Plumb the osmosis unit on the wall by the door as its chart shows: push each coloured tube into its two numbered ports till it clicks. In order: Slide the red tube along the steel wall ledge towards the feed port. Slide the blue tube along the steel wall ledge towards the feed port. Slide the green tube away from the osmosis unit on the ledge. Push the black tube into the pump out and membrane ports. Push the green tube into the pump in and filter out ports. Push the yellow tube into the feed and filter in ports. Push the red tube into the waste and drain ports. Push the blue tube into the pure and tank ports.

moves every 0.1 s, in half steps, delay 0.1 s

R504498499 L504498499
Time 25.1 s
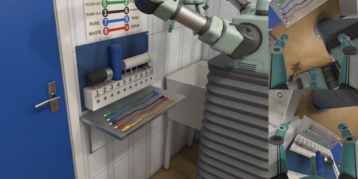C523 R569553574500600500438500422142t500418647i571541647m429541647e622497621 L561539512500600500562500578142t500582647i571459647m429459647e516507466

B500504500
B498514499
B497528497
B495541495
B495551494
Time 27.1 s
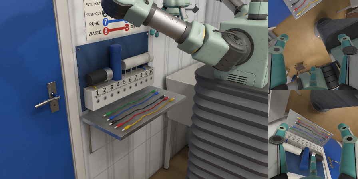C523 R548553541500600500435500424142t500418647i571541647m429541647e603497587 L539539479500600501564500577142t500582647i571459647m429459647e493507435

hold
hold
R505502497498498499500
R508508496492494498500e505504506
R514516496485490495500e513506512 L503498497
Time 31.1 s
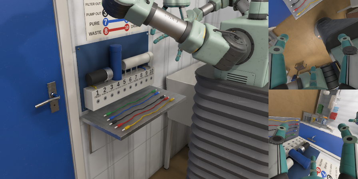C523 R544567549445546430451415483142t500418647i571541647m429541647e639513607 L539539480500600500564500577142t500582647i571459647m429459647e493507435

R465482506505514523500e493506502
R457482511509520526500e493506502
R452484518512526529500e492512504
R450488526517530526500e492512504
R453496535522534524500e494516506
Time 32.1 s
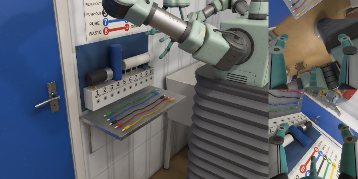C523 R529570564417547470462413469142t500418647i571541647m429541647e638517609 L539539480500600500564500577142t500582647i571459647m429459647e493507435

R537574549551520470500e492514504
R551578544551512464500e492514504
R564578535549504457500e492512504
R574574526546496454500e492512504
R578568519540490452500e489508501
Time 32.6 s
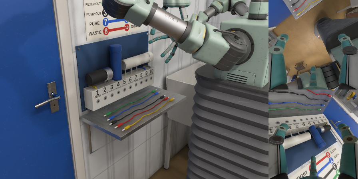C523 R539585572428569493443436449142t500418647i571541647m429541647e638520610 L539539480500600500564500577142t500582647i571459647m429459647e493507435

R580560511535486455500e493508502
R576550505530484457500e491506501
R568538503524482464500e494506500
R554528501518484470500e492504499
R540518500513488479500e496504501
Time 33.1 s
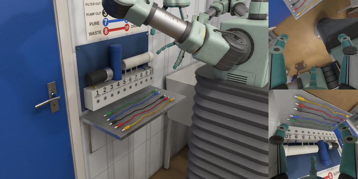C523 R554596574451587502436466432142t500418647i571541647m429541647e637521610 L539539480500600500564500577142t500582647i571459647m429459647e493507435

Re494504500
R513502498504496493500
hold
hold
hold
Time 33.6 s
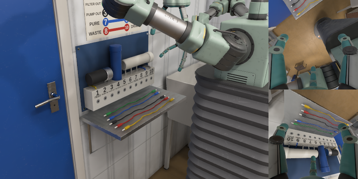C523 R556597574455589503436470429142t500418647i571541647m429541647e637521610 L539539480500600500564500577142t500582647i571459647m429459647e493507435

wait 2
L504502501499500496500
L505506506499500489500e496508492
L506512513496498480500e494512486
L507518519495496469500e495514477
L511522525496494459500e493520475
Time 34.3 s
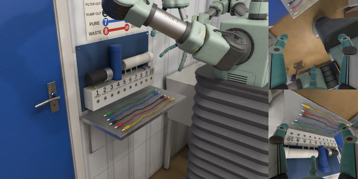C523 R556596574455589503436470429142t500418647i571541647m429541647e637521610 L540541482511599498563495577142t500582647i571459647m429459647e492508434

L512526533499488449500e491528468
L514526542502482442500e492530466
L512526554504474434500e491534463
L505522563506466428500e492536460
L496518572508456427500e492538458
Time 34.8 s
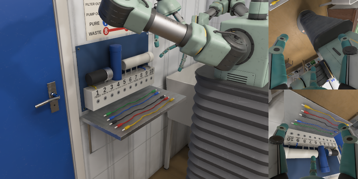C523 R556596574455589503436470429142t500418647i571541647m429541647e637521610 L543546490545589502549474583142t500582647i571459647m429459647e491514427

L481514578512448430500e494538458
L469514578512444435500e494540458
L455512576512442441500e498534461
L447514567509444451500e498530466
L446512556506450460500e498526472
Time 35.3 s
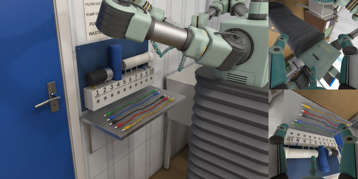C523 R556596574455589503436470429142t500418647i571541647m429541647e637521610 L538548506573562528502457590142t500582647i571459647m429459647e490520419

L455510542505460472500e498520479
L469508526504472482500e500512487
L483504514503484490500
hold
hold
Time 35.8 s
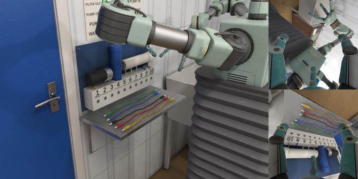C523 R556597574455589503436470429142t500418647i571541647m429541647e637521610 L531550512574551543479456587142t500582647i571459647m429459647e490523416

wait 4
L505496497
hold
hold
L505496497
hold
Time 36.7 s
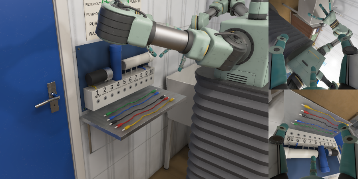C523 R556596574455589503436470429142t500418647i571541647m429541647e637521610 L532549512574551543479456587142t500582647i571459647m429459647e490523416

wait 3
L504496501
L507494504501498496500
L509490511501496492500
L515486519502492488500
L519480527502488482500e496500511
L521474534502482475500e498496512
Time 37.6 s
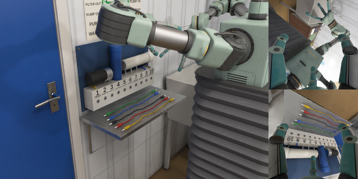C523 R556596574455589503436470429142t500418647i571541647m429541647e637521610 L533547514575547546474457586142t500582647i571459647m429459647e490523416

L522470543501478469500e498494512
L522464549501472465500e498496514
L518462556498468460500e495502517
L512462562496462455500e495502517
L504466566491458449500e494504519
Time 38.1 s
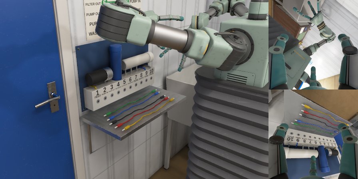C523 R556596574455589503436470429142t500418647i571541647m429541647e637521610 L537541524575529559450466580142t500582647i571459647m429459647e490522419

L497472570486452445500e493504521
L485480573481448441500e493504521
L475492572475444440500e493504521
L463510570469440438500e494504525
L455530563462438440500
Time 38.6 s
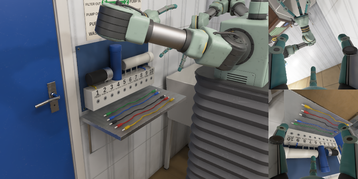C523 R556597574455589503436470429142t500418647i571541647m429541647e637521610 L533537539559513580420501559142t500582647i571459647m429459647e489522422

L449552555456436440500
L445572541449434442500
L447592527444434444500
L450610511439436449500e496500526
L456622492435438454500e496502526
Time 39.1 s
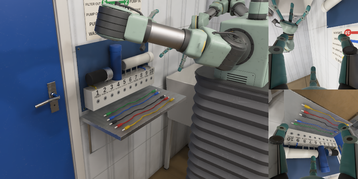C523 R556596574455589503436470429142t500418647i571541647m429541647e637521610 L522551548528525593413547514142t500582647i571459647m429459647e488523426

L464632474433442460500e496502526
L474634456432446464500e497500524
L483632440432450470500e497498524
L491626428433454474500e497496522
L498614420435460479500e498496520
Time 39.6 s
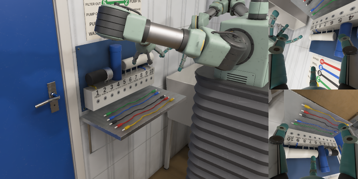C523 R556596574455589503436470429142t500418647i571541647m429541647e637521610 L515580538505563578433560456142t500582647i571459647m429459647e487524430

L504602415438464484500e497498522
L508586416443470488500e497502522
L511572420449476490500e498500520
L511558426456480492500e499498516
L510544436464484495500e500498515
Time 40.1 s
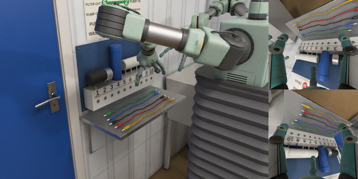C523 R556596574455589503436470429142t500418647i571541647m429541647e637521610 L516596524499584554447545428142t500582647i571459647m429459647e487524432

L508532448471488497500e500498513
L507520464480492498500e499500510
L505510477
L504504489
hold
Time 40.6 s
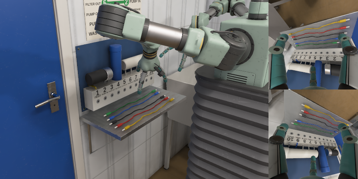C523 R556596574455589503436470429142t500418647i571541647m429541647e637521610 L517601516498591542452536420142t500582647i571459647m429459647e487524433

L503498497498500499500
L503498499
hold
hold
R510494495500502494500 L504492493496500501500
R519492492498504487500 L505486485489500501500
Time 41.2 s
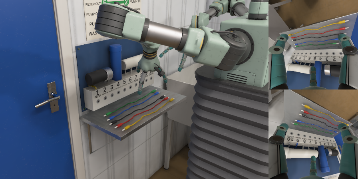C523 R556596574455589503436470429142t500418647i571541647m429541647e637521610 L517601516498591541453535419142t500582647i571459647m429459647e487523434

R535486488497506476500 L507478473479500500500
R549482484496508467500 L510470463469500499500
R558478483494510458500 L511466457463500499500
R563476480493512456500 L513462454459500497500
R565474481494512454500 L513462454459500497500
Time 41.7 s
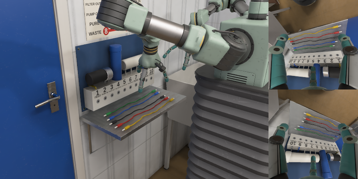C523 R565594571475597502427482434142t500418647i571541647m429541647e635511607 L518596509498597523453520414142t500582647i571459647m429459647e490513437

R563476480496510455500 L513462454459500497500
R554478482496508461500 L510468461465500497500
R542482486497506470500 L510474470473500498500
R526488490 L506484481484500499500
R514492494499502491500 L506490489
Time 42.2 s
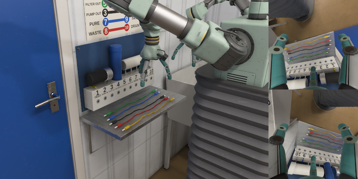C523 R575591569497600500421498438142t500418647i571541647m429541647e631503602 L519591502500600503453502412142t500582647i571459647m429459647e495504441

L504494495496500499500
hold
hold
hold
L501498498
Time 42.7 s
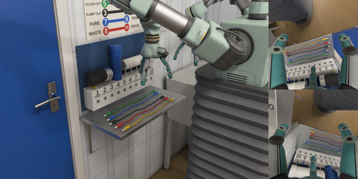C523 R576590568500600500421500439142t500418647i571541647m429541647e631503602 L520590501500600500453500412142t500582647i571459647m429459647e495503442

hold
L499498497
L499500497
hold
hold
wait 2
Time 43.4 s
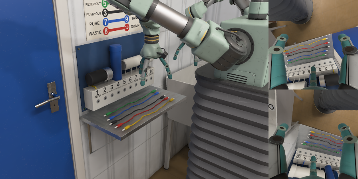C523 R576590568500600500421500439142t500418647i571541647m429541647e631503602 L519590501500600500453500412142t500582647i571459647m429459647e495504441

R495516496501504498500 L496514499498496499500
R487536494499508497500 L488534498498492499500
R472570489497516495500 L476568497495486496500
R460596487496522492500 L465596497495482496500e462586515
R450616484494526492500 L459616495494478494500e457606516
R447626483494526492500e401598506 L455626496494476494500e458614514
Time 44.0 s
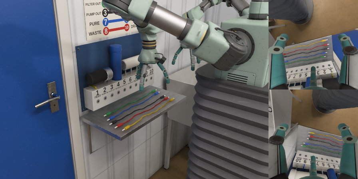C523 R572601567503600498416501445142t500418647i571541647m429541647e619510602 L516601501502600498459499409142t500582647i571459647m429459647e490514444

R447628481494528492500e409614509 L455628496492474493500e463622509
R451628482496528492500e415620502 L456628494491474495500e469620511
R453626483496526492500e422614496 L459626495493476496500e477614512
R459624485495524494500 L464624495495478496500
R468614488497518497500 L474614496497484497500
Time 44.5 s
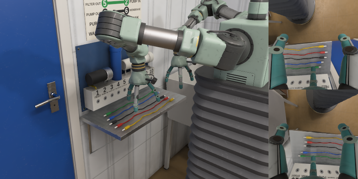C523 R560628564509599493408506462142t500418647i571541647m429541647e603530602 L506628501508599493476495403142t500582647i571459647m429459647e484535446

R482602492e468596496 L482602496
R491580495500506500500e482582498 L492580498498494499500
R499558497e495570503 L501558498
R503534499 L504532499
hold
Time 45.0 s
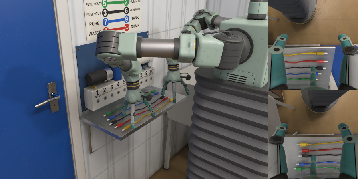C523 R557644563510599492406506467142t500418647i571541647m429541647e599545602 L504644500509599491481493402142t500582647i571459647m429459647e484546448

hold
L503500499
hold
hold
hold
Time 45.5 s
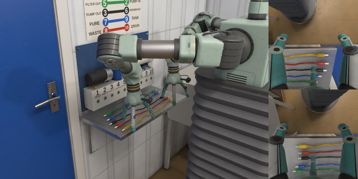C523 R558645563509599492406506467142t500418647i571541647m429541647e599546602 L504645500509599492481494402142t500582647i571459647m429459647e484547448

hold
L504496501
R502498501
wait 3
R502502501 L503502499
R499510502 L503508499
R497522501 L504520499
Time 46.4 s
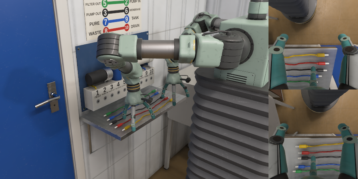C523 R557645563509599492406506467142t500418647i571541647m429541647e599547602 L504645501509599492481494402142t500582647i571459647m429459647e484547449

R498530499 L503528499
R494528492 L496528492
R491520482 L488520484
R479510466 L477512467e498522460
R470504450 L467504452e499524439
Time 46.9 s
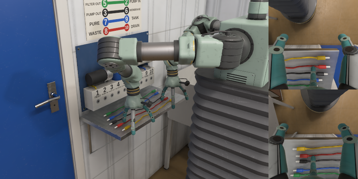C523 R556650562509599492406506467142t500418647i571541647m428540646e596551601 L503650500509599492481494402142t500582647i571459647m429459647e483551447

R464500440 L461500444
R464498440 L459498443
R471490453m502501501 L468490454
R481480473m503501501 L479478474m500502501
R491468503 L490468505
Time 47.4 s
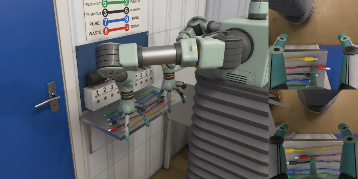C523 R549650552509599493406506467142t500418647i571541647m428541646e588551594 L496649490509599492481494402142t500582647i571459647m429458646e483552435

R495462536 L497462537
R493470575m500499500 L498468573
R489482608 L494480603
R487492628 L493490622m500499499
R485496634 L493496628
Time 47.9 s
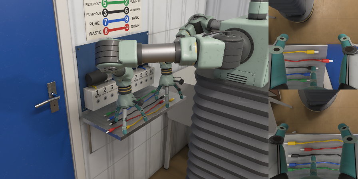C523 R547645565509599492406506467142t500418647i571541647m430541647e593548599 L494644502509599492481493402142t500582647i571459647m429460647e483550447

R488498616 L495496609
R493498588 L498498585
R498496554 L501496551
L501498523502500501500
hold
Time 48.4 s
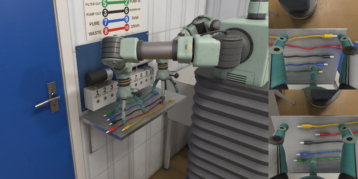C523 R545645582509599492406506467142t500418647i571541647m430541647e599550602 L493644519509599491481493402142t500582647i571459647m429459646e486552461

hold
hold
hold
L502496501
R502502501 L503500499
R499506502 L503504499
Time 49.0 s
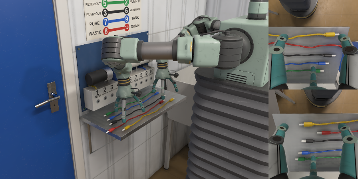C523 R545645582509599492406506467142t500418647i571541647m430541647e599550602 L493644519509599492481494402142t500582647i571459647m429459646e486552461

R499516502 L501514498
R497526501 L501526498
R497530495 L498530493
R494526486 L494526486
R488514467 L486514470
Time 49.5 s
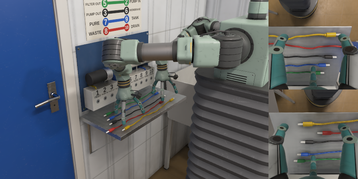C523 R544649582509599492406506467142t500418647i571541647m429541647e598554601 L492649518509599492481494402142t500582647i571459647m429459646e486555461

R482506446 L476506450
R474502429 L468502435m500501501
R470500421m501501500 L463500425
R469500419m502501501 L461500425m501502501
R470500421 L463500425m502503501
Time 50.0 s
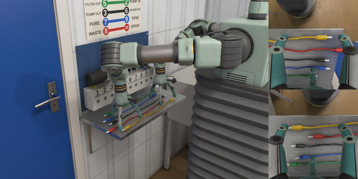C523 R540650572509599493406506468142t500418647i571541647m427541646e590555596 L487650509509599492481494402142t500582647i571459647m427457646e484555451

R476494431m503501501 L469494438e496494455
R483486448m504501501 L477486453m502503501
R490476478m505500502e483484486 L490474480
R501466511m504500501 L500464513
R511464552m502499501 L511462552
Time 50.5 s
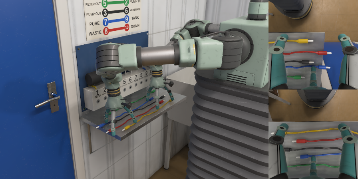C523 R535648562509599493406506467142t500418647i571541647m430542647e585553592 L481648499509599492481494402142t500582647i571459647m430460647e483553443

R520472590m499499500 L519472592m500499500
R527484620 L524484621
R528494637m498500499 L528492637m499499500
R528498631 L528496631
R522498608 L524496608
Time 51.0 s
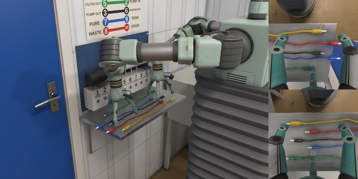C523 R539645583509599492406506467142t500418647i571541647m429541647e595552600 L485644520509599492481494402142t500582647i571459647m429459647e486553463

R517496573 L519496573
R511496539 L511498539
hold
hold
hold
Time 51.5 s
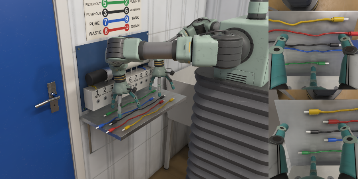C523 R541645592509599492406506467142t500418647i571541647m429541646e598553602 L487644530509599492481494402142t500582647i571459647m429459647e489554471

hold
R503498499
hold
R501502498 L503502497
R500508500 L503508497
R498520499 L504520495
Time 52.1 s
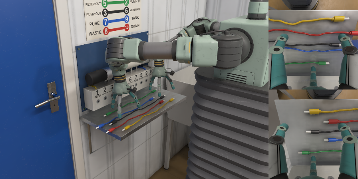C523 R541645592509599492406506467142t500418647i571541647m429541646e598554602 L487645530509599492481494402142t500582647i571459647m429459647e489555471

R499528497 L504528495
R502528492 L505528491
R505520483 L505520483
R511510466 L508510467
R515504446 L512504449
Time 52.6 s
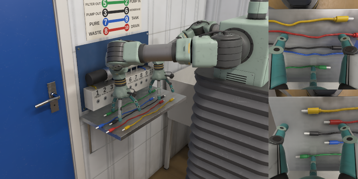C523 R541650591509599492406506467142t500418647i571541647m427541646e597557601 L487650528509599492481494402142t500582647i571459647m428458647e489558470

R518500438m502500501 L514500442m501501500
R517496440e489490494 L512496443
R512486456m504499502 L510486457m503502501e491484470
R507474473 L506474475e494480486
R504466489m504498502 L504466489m502502501e497476497
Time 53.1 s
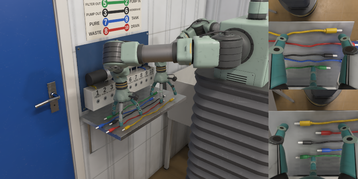C523 R543649581509599493406506467142t500418647i571541647m429541647e597554601 L489649519509599492481494402142t500582647i571459647m429459646e486555462

R504464495m501499500 L503464497m500501500
R504472499 L503472497
Rm499501499 Lm499499500
hold
L503496499
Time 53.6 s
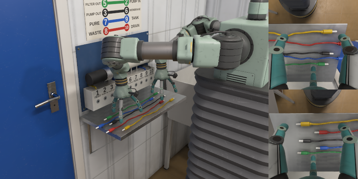C523 R543644581509599492406506467142t500418647i571541647m429541646e597551601 L489644518509599492481494402142t500582647i571459647m429459647e486551461

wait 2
R504480501t500504500i497498500m504497500 L499480496t500496500i496502500m504502500
R505460504t500512500i490494500m511493500 L496462492t500488500i490506500m511506500
R508436509502506501500t500512500i490494500m510494500 L488436486501494503500t500488500i490506500
R508424513502512501500t500510500i491495500m510494500 L482424484501488503500t500490499i491505499m509505499
R509430518503524503500t500506500i491495500m510494500 L476430484503476505500t500494500i491505500m509505500
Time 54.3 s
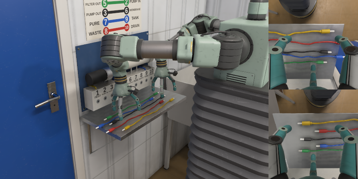C523 R543637582509599493405506469121t500431647i560534647m441534647e599545602 L488637517509599493483494402122t500569647i560466647m440465647e485547458

R506444521505534504500t500505500i491495500m510494500 L471444486502466507500t500495500i490506500m510506500
R505460523507542504500t500505500i491495500m510494500 L466458487502458507500t500495500i489506500m510506500
R503466524507546504500t500507500i491495500m510494500 L465466491502454507500t500494500i490506500m510506500
R501470523509548505500t500508500i491495500m510494500 L463468490503452509500t500493500i490506500m510506500
R501470523509548505500t500508500i490494500m510494500 L463470490503452509500t500492500i490506500m510506500
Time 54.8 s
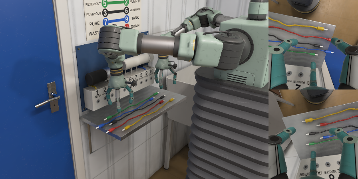C523 R544629586505600494400504492095t500440647i548527647m455526647e603538604 L482629515506600496506495400096t500561647i546474647m454473647e484540453

R503470522509548505500t500508500i490494500m510494500e505466497 L466470489503452509500t500491500i490506500m510506500
R503470522509546505500t500508500i490494500m511494500 L468470490503454509500t500491500i490506500m510506500
R503474518507538504500t500508500i489494500m511494500 L471474491504462508500t500491500i490506500m510506500
R502480513505530504500t500511500i489494500m511494500e504492501 L479480493502470507500t500489500i489506500m511506500
Rt500512500i489494500m511494500 L487488496t500488500i489506500m511506500
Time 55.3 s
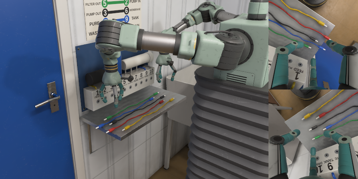C523 R544624590501600499403501523059t500455647i531518647m472516647e605531604 L474624513501600500537499407059t500545647i529483647m470483647e484536450

Rt500512500i489493500m511494500 L494492498501490503500t500488500i489506500m511506500
Rt500513500i490494500m505497500 Lt500488500i495503500m506504500
Rt500513499i494497499m504498499 Lt500488500i495503500m505503500
Rt500513499i496498499 Lt500487500m504502500
Rt500507497i489494495m511494495 Lt500496498i493504497m507504497
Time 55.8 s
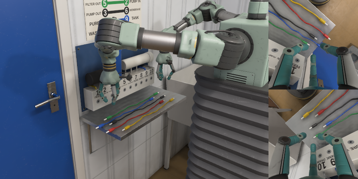C523 R544624591500600500404500527030t500473647i519511647m482511647e605531604 L473623513500600500541500409032t500527647i519489647m481489647e484535449

Rt500503500i499499500m501499500 Lt500488494i481511490m519511490
R502498501500502500500t500505498i494496497m506496497 L504498499t500496499i495503498m505503498
R501504498500506500500t500500501i504502502m496502502 L506504502500494500500t500487496i489507494m512507494
R497514495500514500500t500504498i494497497m506497497 L508512507500486500500t500504503i510494505m490494505
R492528487499524502500t500512495i484491491m516491491 L513526512501476498500t500504503
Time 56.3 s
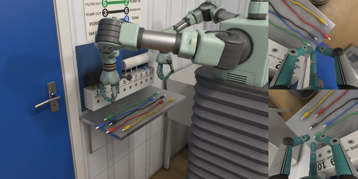C523 R544624591500600500404500529018t500480645i514508645m486508645e605532604 L474624514500600500542500409003t500513643i507497641m494497642e484536450

R486538483497532501500t500500501i499500500m500500501e473534492 L515538517501466498500
R481548479497540501500i509505505m491505505e475552494 L519548521501458498500t500502501
R481552479497542501500t500493504 L520552523503454499500e500546534
R480554477497544501500 L521554526503454499500
R480554477497544503500 L519552525503454499500
